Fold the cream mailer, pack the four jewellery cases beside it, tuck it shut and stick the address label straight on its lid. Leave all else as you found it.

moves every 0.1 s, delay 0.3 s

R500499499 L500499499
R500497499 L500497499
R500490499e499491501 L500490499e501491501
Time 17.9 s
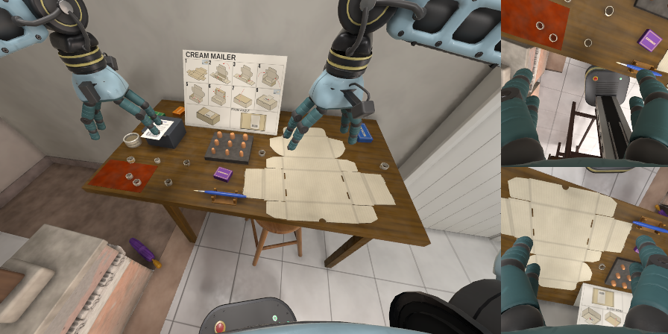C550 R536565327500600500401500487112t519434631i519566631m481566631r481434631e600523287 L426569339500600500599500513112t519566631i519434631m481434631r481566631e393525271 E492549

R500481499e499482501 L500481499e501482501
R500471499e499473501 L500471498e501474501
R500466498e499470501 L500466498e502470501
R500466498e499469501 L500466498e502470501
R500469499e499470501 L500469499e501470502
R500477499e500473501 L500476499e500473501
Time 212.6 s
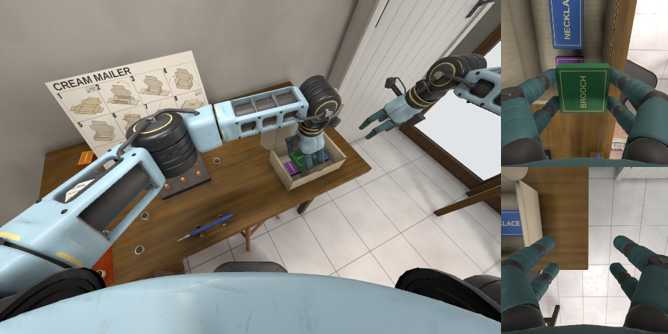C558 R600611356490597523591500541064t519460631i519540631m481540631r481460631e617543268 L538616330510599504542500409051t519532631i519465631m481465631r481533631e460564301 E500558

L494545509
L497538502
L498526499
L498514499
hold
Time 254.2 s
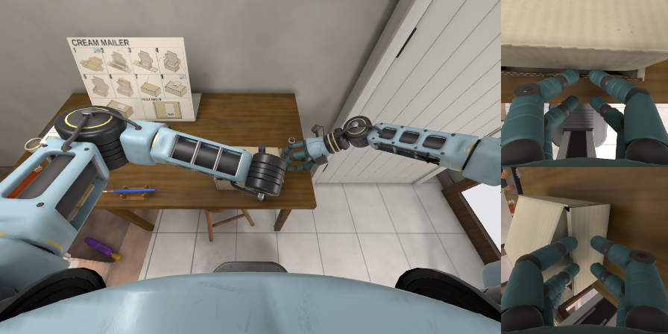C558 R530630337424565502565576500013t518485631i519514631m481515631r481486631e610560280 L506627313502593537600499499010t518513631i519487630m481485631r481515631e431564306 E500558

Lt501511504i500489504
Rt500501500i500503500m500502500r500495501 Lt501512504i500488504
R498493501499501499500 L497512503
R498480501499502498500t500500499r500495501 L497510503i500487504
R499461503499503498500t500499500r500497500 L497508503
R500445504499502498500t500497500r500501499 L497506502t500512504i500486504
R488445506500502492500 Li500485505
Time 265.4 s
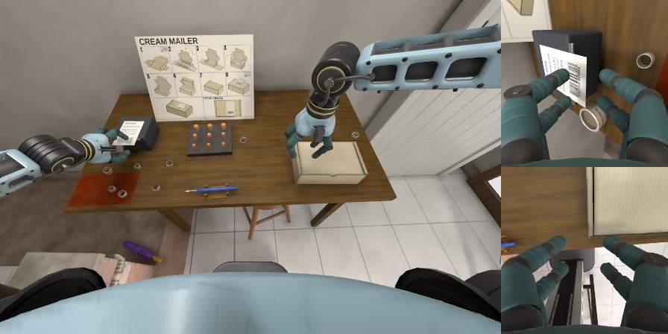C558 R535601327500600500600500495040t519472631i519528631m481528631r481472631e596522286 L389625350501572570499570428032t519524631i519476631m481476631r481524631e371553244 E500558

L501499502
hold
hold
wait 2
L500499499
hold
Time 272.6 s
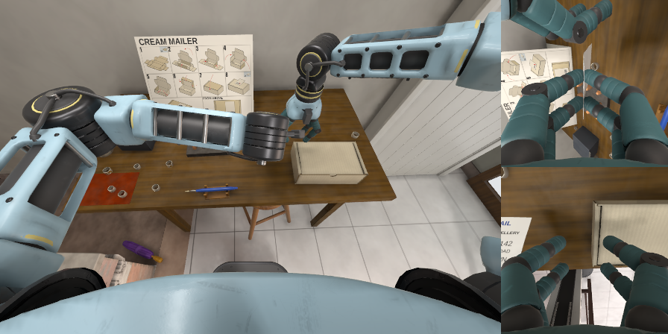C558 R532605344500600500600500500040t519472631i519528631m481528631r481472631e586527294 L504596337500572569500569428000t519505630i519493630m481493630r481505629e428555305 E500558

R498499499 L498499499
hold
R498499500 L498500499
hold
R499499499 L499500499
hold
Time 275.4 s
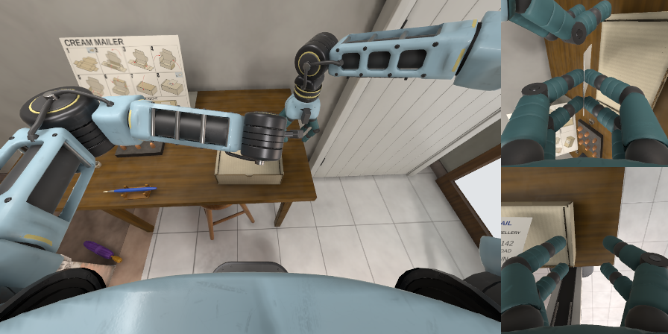C558 R531605344500600500600500500040t519472631i519528631m481528631r481472631e584527295 L503596337500572569499569428000t519505630i519494630m481493630r481505629e426556305 E500558

hold
hold
hold
hold
R496501500t500510500i500489500m500490500r500511500 L499516499
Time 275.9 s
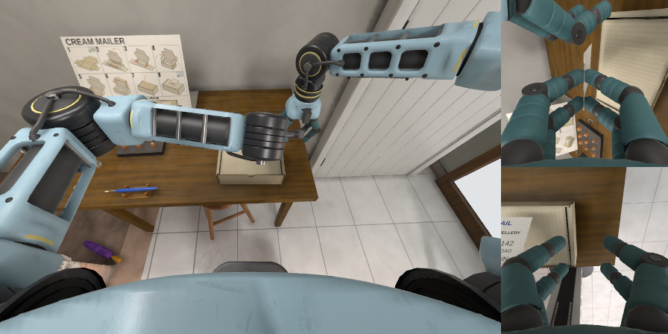C558 R532605344500600500600500500040t519472631i519528631m481528631r481472631e585527294 L504596337500572569500569428000t519505630i519494630m481493630r481505629e427555305 E500558

R493502501t500511500i500488500m500489500r500512500 L500531500500499499500
R489503502t500512500i500488500m500488500r500512500 L500536500
R487504502t500503499i500494498m500495499r500506498 L499530499
R487504502t500510496i500483493m500483494r500517493 L499522494
R487504502t500502500i500495499m500496499r500505499 L499517489
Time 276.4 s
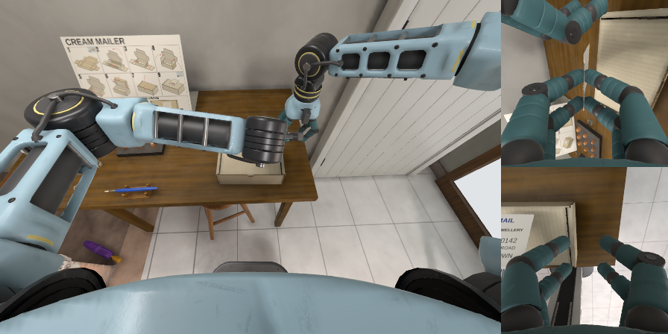C558 R531605344500600500600500500023t519481631i519520631m481520631r481480631e584527295 L504601337500572569500569428000t519505630i519494630m481493630r481505629e428558305 E500558

R488504502t500509497i500487495m500487495r500513495 L500516486t500493497
R488504502t500497502i500506503m500505503r500494503 L500515485i500514493
R488504502m500506503 L500516486e502504500
R487504502 L500516487e503498501
R487504502r500496502 L499517488e504498501
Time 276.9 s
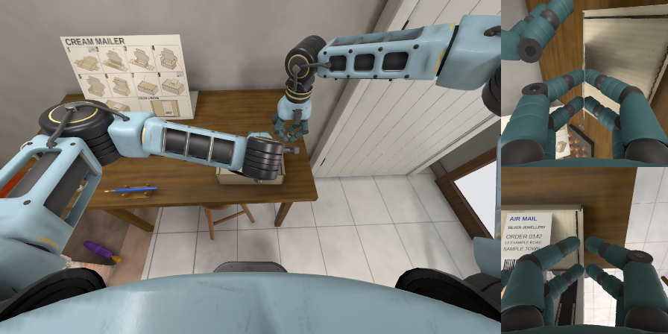C558 R526607346500600499600500500000t519490629i519506627m481508628r481493628e580528298 L504610334500572569501569428000t519506630i519494630m481494630r481506630e429562304 E500558

R488504502i500502501 L499518489
R488504502 L499519490
R488504502 L499518491
L500513494
hold
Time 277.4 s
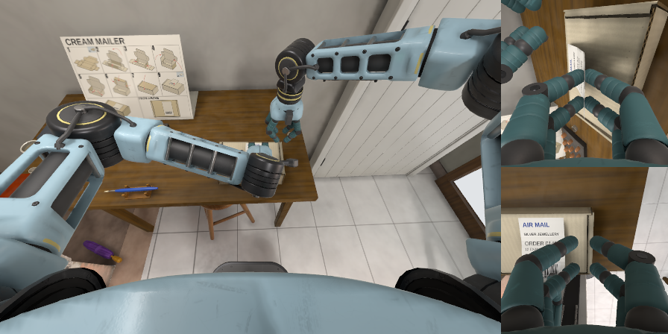C558 R521609347500600499600500500012t519485631i519514631m481514631r481486631e576530299 L504616330501572569501569428000t519506630i519494630m481494630r481506630e430562304 E500558

L500503498
hold
hold
hold
R485507505503500500500
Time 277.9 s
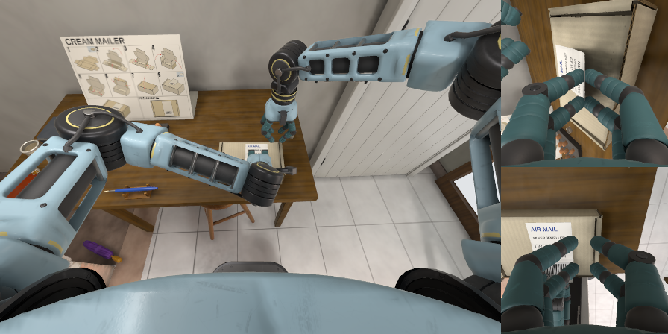C558 R519609347500600500600500500013t519485631i519515631m481514631r481485631e574531300 L504621328500572569501569428000t519506630i519494630m481494630r481506630e431564304 E500558

R470514510505500500500
R457520514507500500500
R452522516508500500500
R458524513507500500500
R466526510506500501500
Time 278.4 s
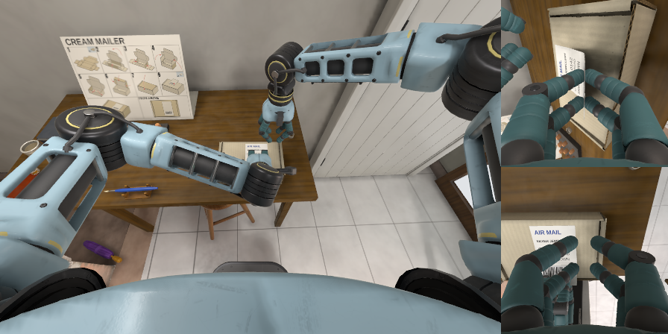C558 R514612350500600502600500500013t519485631i519515631m481514631r481485631e568533302 L504621328500572569501569428000t519506630i519494630m481494630r481506630e431564304 E500558

R479525506
R489522503
R495518500
R499514499501500500500
R500510499
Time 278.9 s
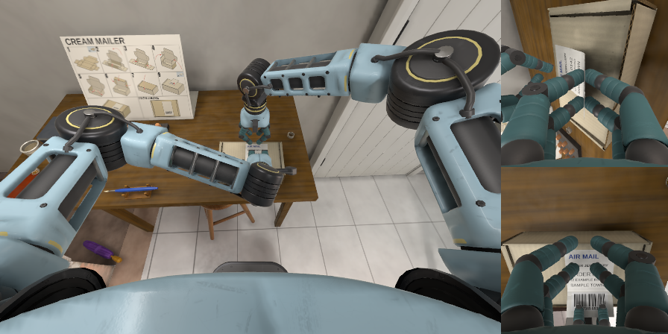C558 R500622354500600509600500499013t519485631i519515631m481514631r481485631e556540304 L504621328500572569501569428000t519506630i519494630m481494630r481506630e431564304 E500558

R500509499
hold
Rr500499501
hold
Rm500499501
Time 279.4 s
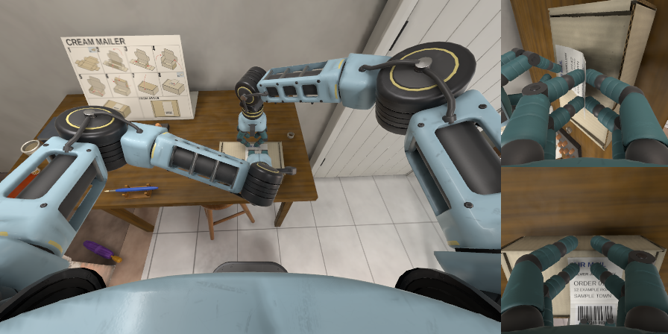C558 R500624355500600510600500499013t519485631i519515631m481515630r481486630e555542305 L504621329500572569501569428000t519506630i519494630m481494630r481506630e431564305 E500558

Lt500494497i500510495m500510495r500491496
Lt500498499i500503499m500503499r500497499
Lt500501500i500499500m500499500r500501500
Rm500499502r500498502 Lt500503500i500497500m500497500r500503500
Lt500505500i500495500m500495500r500505500
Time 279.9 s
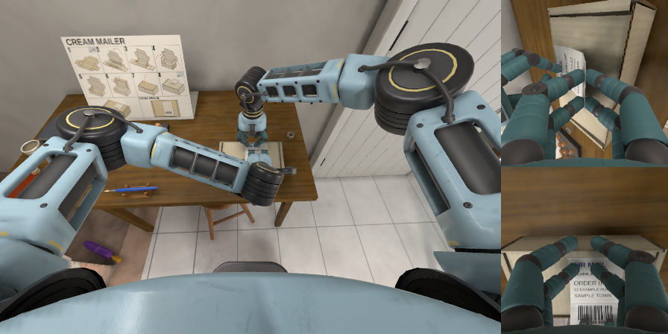C558 R500624355500600509600500499013t519485631i519515631m481515630r481486630e555542305 L504621329500572569501569428000t519506630i519494630m481494630r481506630e431564305 E500558

Lt500517500i500485500m500484500r500517500
Lt500518500i500487501m500487501r500519501
Lt500517500r500518500
Lt500511500r500513500
Lr500509500
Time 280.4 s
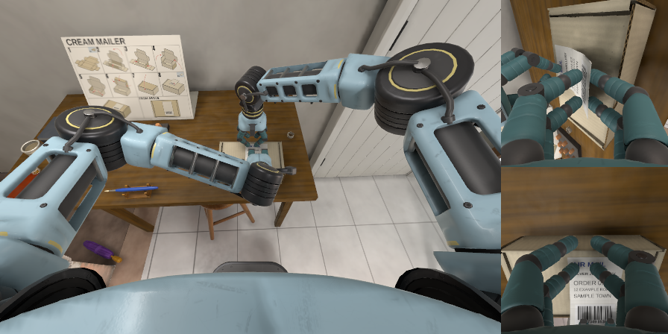C558 R500624355500600509600500499013t519485631i519515631m481514631r481486631e555542305 L504621329500572569501569428015t519517631i519485630m481484630r481515630e431564305 E500558

Lt500498499i500505499m500505499r500497499
Lt500488497i500516495m500515495r500482496
Lt500479494i500527488m500527488r500470489
Lt500479493i500528485m500528486r500469486
Rr500498501 Lt500506503i500486504m500486504r500511504
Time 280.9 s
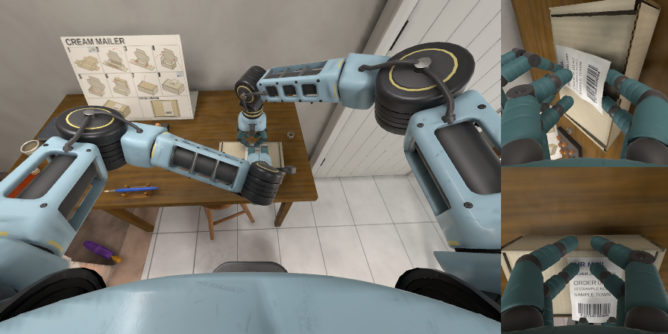C558 R500624355500600509600500499013t519485631i519515631m481514631r481486631e555542305 L504621329500572570501570428029t519526630i519481631m481481630r481525630e431564304 E500558

Rm500500501 Lt500513505i500476508m500478507r500519506
Lt500515505i500472508m500475507r500521506
Lt500505502i500487503m500489503r500517503
Li500498500m500498500
Lt500498499i500503499
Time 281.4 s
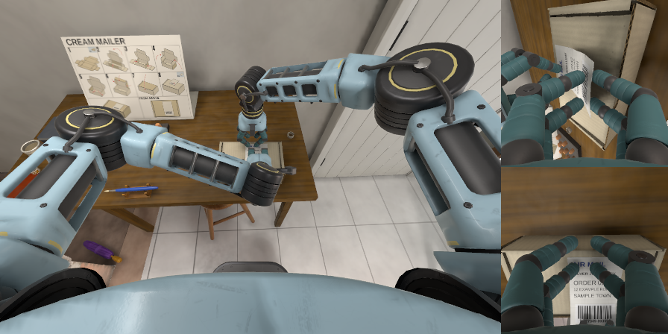C558 R500624355500600509600500499013t519485631i519515631m481514631r481486631e555542306 L504621329501572569501569428022t519521630i519483630m481482630r481519631e431564305 E500558

L499500498r500505500
L500499494m500502500r500503500
L499498490r500501500e503495501
L500498487i500501500r500500499e505492502
Rm500501501 L499497484r500501499e505488503
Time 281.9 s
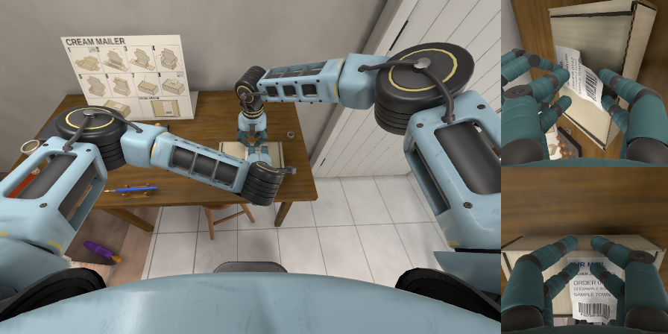C558 R500624355500600509600500499013t519485631i519515631m481514631r481486631e555542305 L504621329501572569501569428030t519523631i519476631m481476631r481528632e431564305 E500558

L499497486r500497499e506488503
L499498487r500495499e505488503
L500498487e508490502
L500498487e507490502
Le506494501
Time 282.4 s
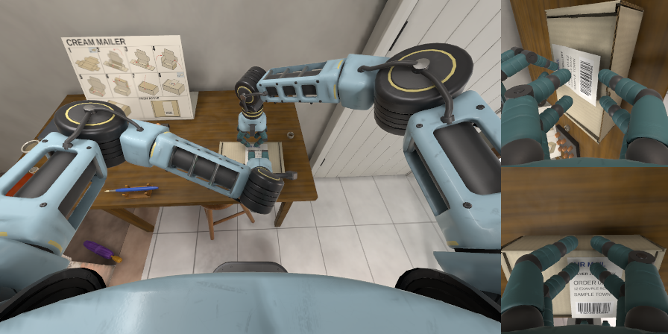C558 R500624355500600509600500499013t519485631i519515631m481514631r481486631e555542306 L504620324501572569501569428029t519523631i519477631m481478631r481526631e433561306 E500558

Rr500497501 Lr500499500
hold
hold
hold
Rr500497502
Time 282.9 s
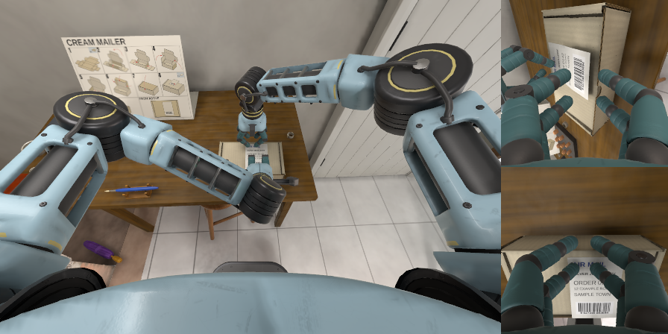C558 R500624355500600509600500499013t519485631i519515631m481514631r481485631e555542306 L504619321500572569501569428029t519523631i519477631m481478631r481523631e434558306 E500558

hold
L500501500
Rr500497502
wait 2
Rm500501502 L500507489e507493502
L499515479500501500500e514496501
L499525474500501501500e518504500
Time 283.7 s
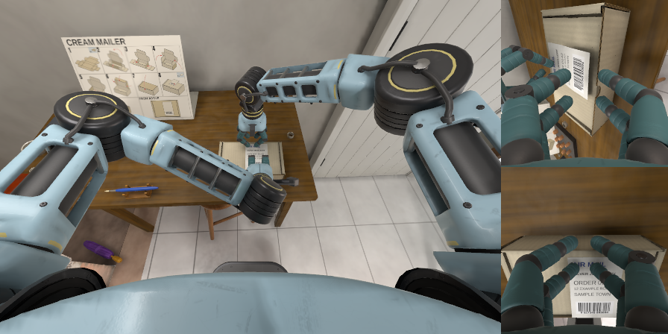C558 R500624355500600509600500499013t519485631i519515631m481515631r481486631e555542306 L504620320500572569501569428029t519523631i519477631m481478631r481523631e435558306 E500558

L498532477
L499537486
L499538495
L499530504
L499521510500500500500
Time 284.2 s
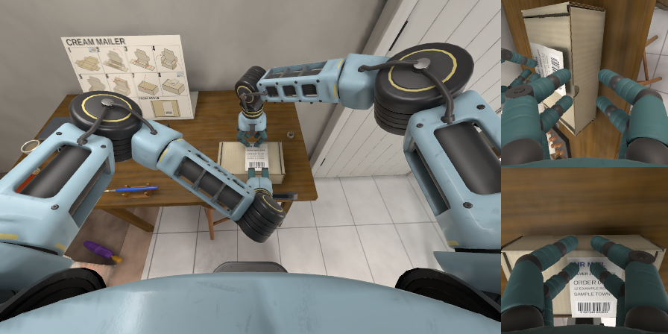C558 R500624356500600509600500499013t519485631i519515631m481514631r481486631e555542306 L504628313500572569500569428029t519523631i519477631m481478631r481523631e440560306 E500558

L499511510
R500508498m500502501
R500508494
R500508490
R500508484501499500500r500496501e505493499
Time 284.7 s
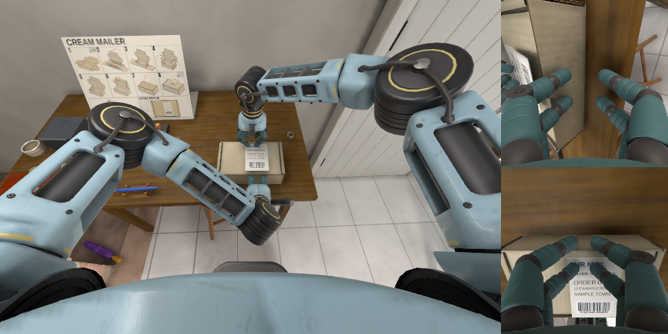C558 R500624355500600509600500499013t519485631i519515631m481514631r481486631e555542306 L504637315500572570500570428029t519523631i519477631m481478631r481523631e441564305 E500558

R500508480
R501508477
R501508477m500504502
R501508476
R501508476m500505502r500495502
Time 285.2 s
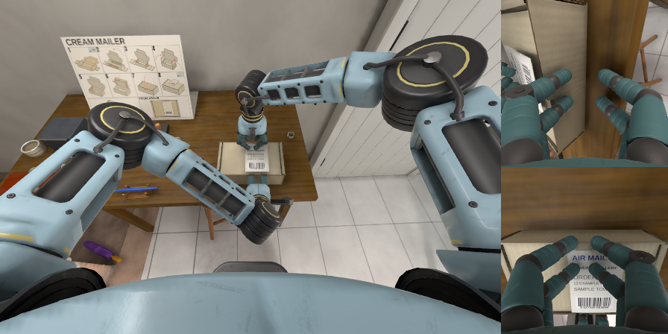C558 R500625350500599510600500500013t519485631i519515631m481512630r481486631e557539305 L504637315500572569500569428029t519523631i519478631m481478631r481523631e441564305 E500558

R500508475m500506502
R501508475
R501507475m500507503r500495503
R501507475m500507503
R501507476m500507503
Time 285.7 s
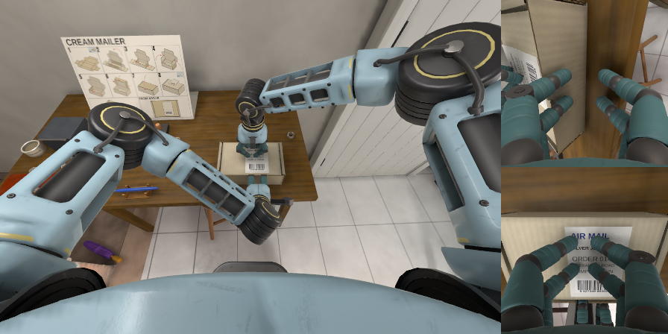C558 R500625343499599510600500500013t519485631i519515631m481512630r481486630e560536304 L504637315500572569500569428029t519523631i519478631m481478631r481523631e441564305 E500558

R501507477m500507503
R501508478r500494502
R501508481m500507502 Li500499500
R501508485
R501505489
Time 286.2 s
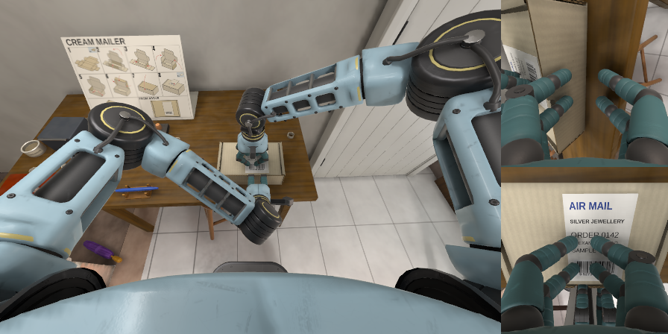C558 R500625334499599510600501500013t519485631i519515631m481514631r481486631e562533303 L504637315500572569500569428029t519523631i519478631m481478631r481523631e441564305 E500558

R501495492
R501485497
R504482513m500505502
R508483531m500499500r500501500
R513490550m500496498r500504498
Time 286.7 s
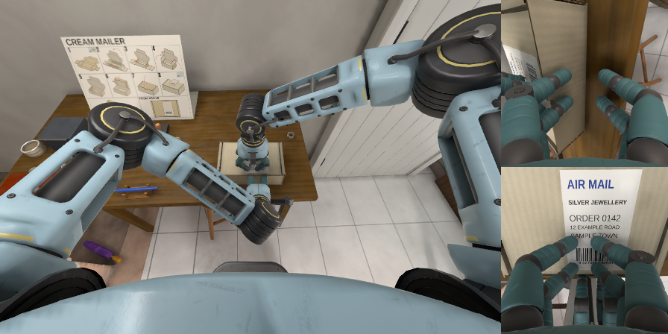C558 R500623331500600510600500500013t519485631i519515631m481519633r481481633e562531302 L504637315500572569500569428029t519523631i519478631m481478631r481523631e441564305 E500558

R517496561m500495498
R518501558e493519505
R516505546
R511508527r500501500
R506511512m500499500
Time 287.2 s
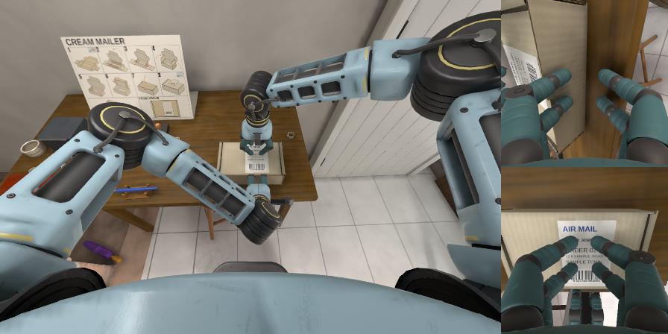C558 R505620350500600509600500500013t519485631i519515631m481516631r481485631e563535303 L504637315500572569500569428029t519523631i519478631m481478631r481523631e441563304 E500558

R502513502
R500513499
R500511497
R500508497
R500508493
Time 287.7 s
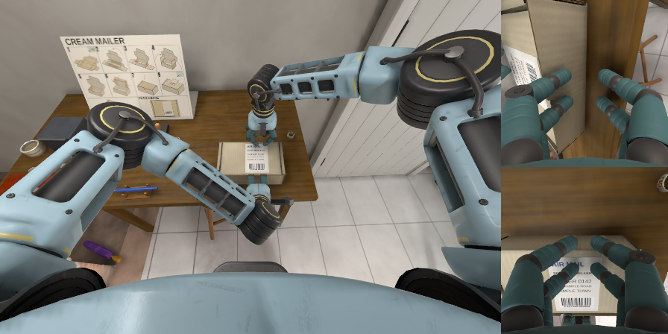C558 R507624355500599510600500500013t519485631i519515631m481515631r481485631e561539304 L504637315500572569500569428029t519523631i519478631m481478631r481523631e441563305 E500558

R500508489
R500508484
R500508481
R500507478m500502502
R500507477m500503502r500496502
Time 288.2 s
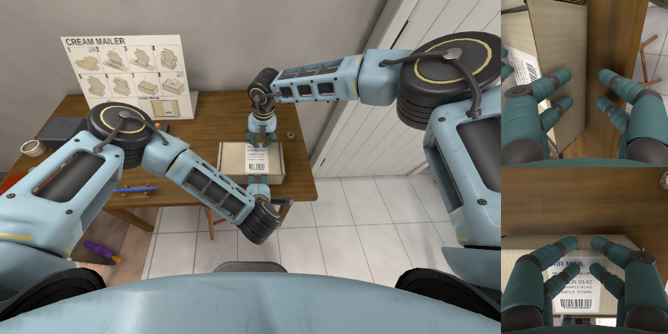C558 R507624353500599510600500500013t519485631i519515631m481513630r481487630e562538304 L504637315500572569500569428029t519523631i519477631m481478631r481523631e441564305 E500558

R501507476m500505503r500495503
R501507476m500506503r500494503
R501507476m500507503
R501507476m500508503r500493503
R501507476r500493503
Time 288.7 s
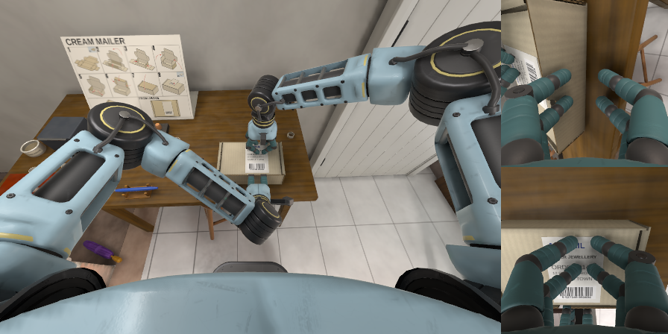C558 R507625346500599510600500500013t519485631i519515631m481511630r481489630e565535304 L504637315500572569500569428029t519523631i519477631m481478631r481523631e441564305 E500558

R501507475m500509504r500492504 Li500500501
R501507475
R500507476r500492503
R500508478m500508503r500492503
R500508481
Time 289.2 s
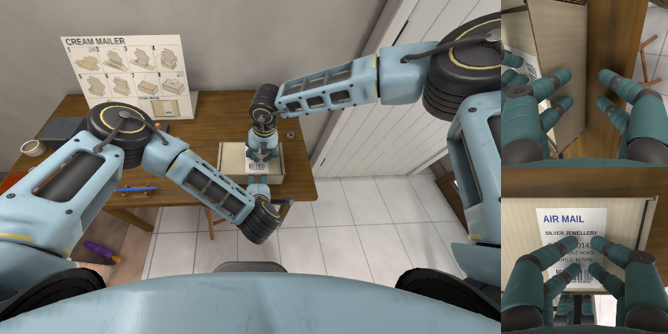C558 R507625338500599510600500500013t519485631i519515631m481513631r481487631e567532303 L504637315500572569500569428028t519523631i519478631m481478631r481523631e441563305 E500558

R501508485m500508503 Li500499500
R501506489 L500499499
R501498492r500493502 L500498495
R501490494 L500497491
R501489496m500506502 L500497491
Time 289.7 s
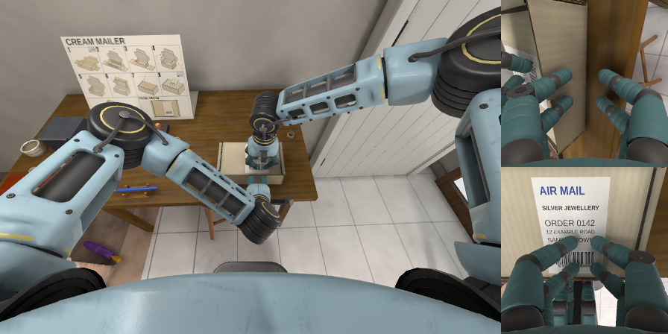C558 R507625332500600510600500500013t519485631i519515631m481515632r481485632e568531302 L504637315500572569500569428028t519523631i519478631m481478631r481523631e441563305 E500558

R500490498m500502500r500500499
Rm500496498r500504498
Rm500494497r500505498
Rm500495498r500504499
hold
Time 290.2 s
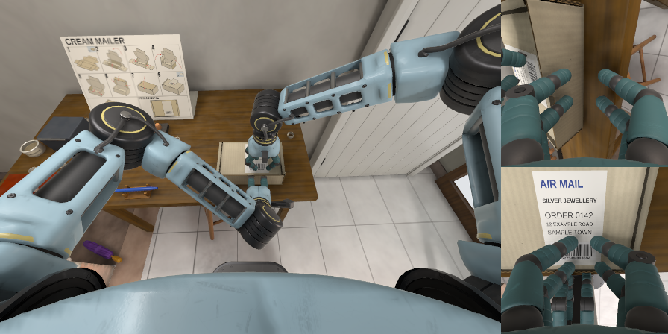C558 R507622331500599510600500500013t519485631i519515631m481520633r481481632e569529301 L504636313500572569500569428029t519523631i519477631m481478631r481523631e442563305 E500558

hold
Rr500501500
L500500498
hold
L500500498
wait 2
R511491502495500500500t500488500i500512500m500512500r500488500 L487487497494500500500t500512500i500488499m500487500r500512500
R524482506491501500500t500477500i500523500m500523500r500477500e520498495 L474474495488500500500t500515500i500485499m500484500r500516500
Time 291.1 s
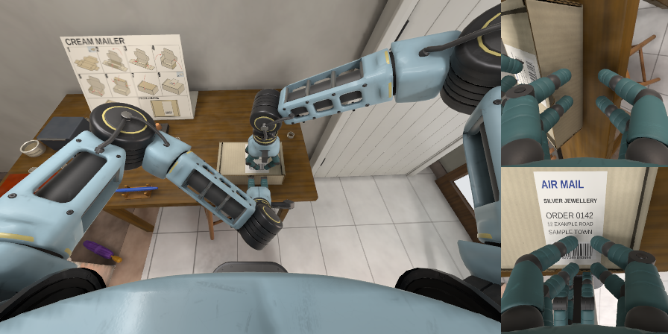C558 R507622331500599510600500500013t519485631i519515631m481515631r481485631e569529301 L504636312500572569500569428029t519523631i519477631m481478631r481523631e442564305 E500558

R542473510490501500500e534494489 L460463496482500500500i500486500r500514500
R554469512 L452459499479500500500
R564467512496500500500 L444460507477500500500
R569467512i500503500 L438462515476500500500
R571467512 L433465522476500500500
R568468512r500499500 L431467526476499500500
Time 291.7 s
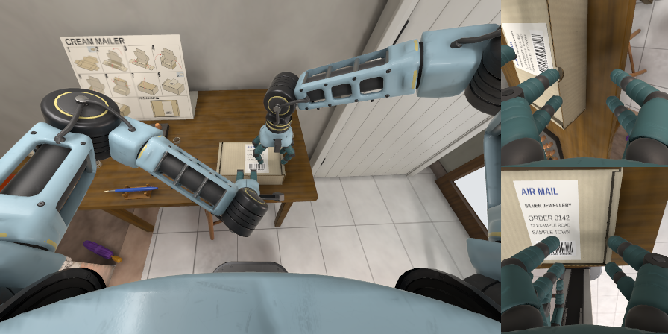C558 R520614334500600501600500499056t519463631i519536631m481536631r481464631e582526296 L492626311500583555499555417058t519537631i519463631m481463631r481537631e421552303 E500558

R551477508 L429468528476499499500
R530486504 L432470527476499499500
L450477520482500499500
L470486511
hold
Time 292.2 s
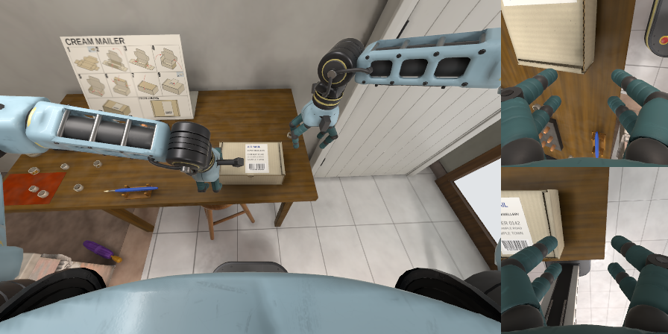C558 R545602338499600500600501500059t519463631i519538631m481538631r481462631e597525287 L463613321499597523500523403059t519537631i519462631m481462631r481538631e392543287 E500558

hold
hold
hold
hold
hold
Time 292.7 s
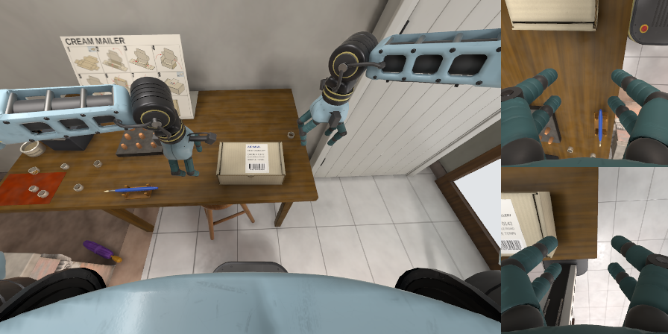C558 R546602339500600500600500500059t519463631i519538631m481538631r481462631e598525286 L456609324500599514499514401059t519537631i519462631m481462631r481538631e388542283 E500558

hold
hold
hold
hold
hold
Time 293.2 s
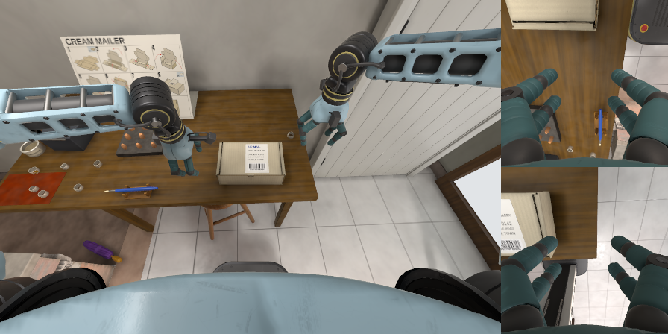C558 R546602338500600500600500500059t519463631i519538631m481538631r481462631e598525286 L456609324500599514499514401059t519537631i519462631m481462631r481538631e388542283 E500558

hold
hold
hold
hold
hold
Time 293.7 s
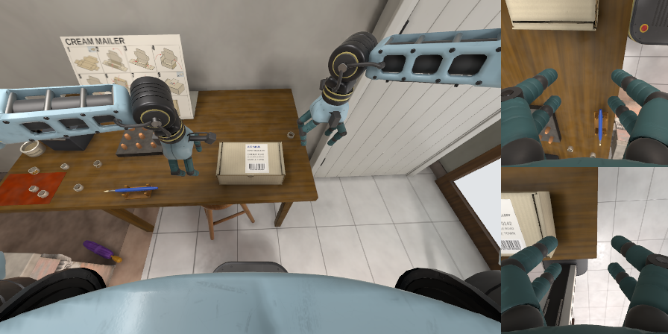C558 R546602338500600500600500500059t519463631i519538631m481538631r481462631e598525286 L456609324500599514499514401059t519537631i519462631m481462631r481538631e388542283 E500558

done
